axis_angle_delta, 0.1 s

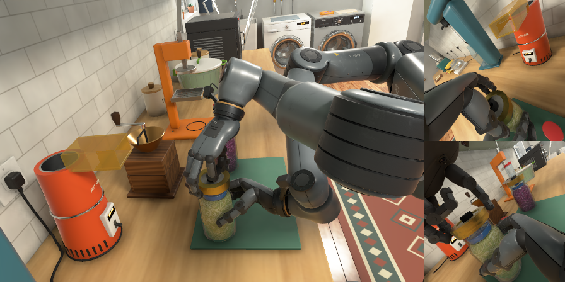R 534 208 80, 84 43 -34, 46 -89 0, 74, tips 17 2 125, 28 92 127, 6 92 125, -16 90 121. L 542 211 165, 1 0 -100, -41 -91 -1, 81, tips 17 2 123, 28 -95 125, 6 -96 124, -13 -40 66. Camera 348 691 542, 31 -82 -48, -95 -28 -12

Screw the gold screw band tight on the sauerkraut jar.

right position: 0.0 0.0 0.0; rotation: 0.97 0.22 0.13 0.2; gripper: 5.9; thumb: 0.2 2.6 0.0; index: 0.0 -1.0 0.1; middle: -0.1 -1.2 -0.1; ring: 0.0 0.1 0.0
left position: 0.0 -0.1 -0.1; rotation: 0.03 0.10 0.99 0.5; gripper: 7.3; thumb: 0.0 -0.6 0.0; index: 0.0 0.4 0.0; middle: 0.0 0.5 0.0; ring: 0.0 0.0 0.0
